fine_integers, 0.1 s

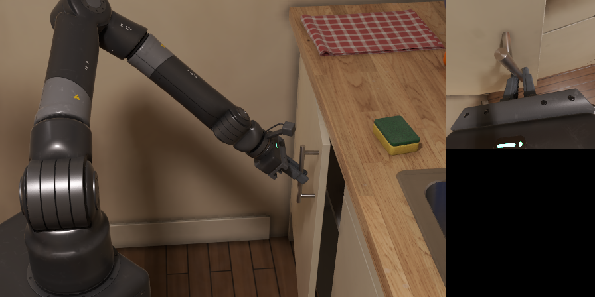R 635 -112 223, 49 -56 -66, -75 -66 0, 12. Camera -480 -830 1260, 61 53 -59, 65 -76 -1
63545,-11182,22252,23646,-10670,10616,1185

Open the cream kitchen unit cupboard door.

60400,-6552,22318,22887,-11605,10329,810
